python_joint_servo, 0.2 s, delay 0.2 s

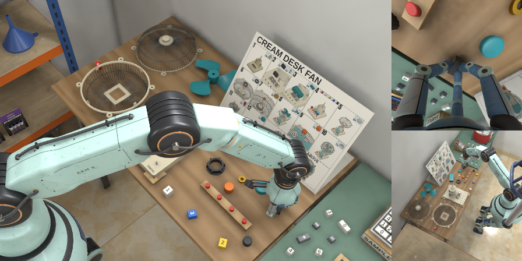R joints 31 60 66 5 48 -47, 525 -329 26, 0 0 -100, 97 22 0, 10, tips 0 -18 147, 8 7 145, -7 7 145. Torso joints 278. Base. Camera -18 -579 1168, 39 43 -81, 74 -67 0
arm.servo_j([0.535, 1.040, 1.147, 0.095, 0.836, -0.820])
arm.gripper.move(0.010)
arm.move_thumb(0.000, -0.018, 0.147)
arm.move_index(0.008, 0.007, 0.145)
arm.move_middle(-0.007, 0.007, 0.145)
torso.move(0.278)
base.move(0.000, 0.000, 0.000)

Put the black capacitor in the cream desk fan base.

arm.servo_j([0.527, 0.966, 1.205, 0.092, 0.852, -0.801])
arm.gripper.move(0.000)
arm.move_thumb(0.000, -0.001, 0.138)
arm.move_index(-0.007, -0.004, 0.134)
arm.move_middle(0.007, -0.004, 0.134)
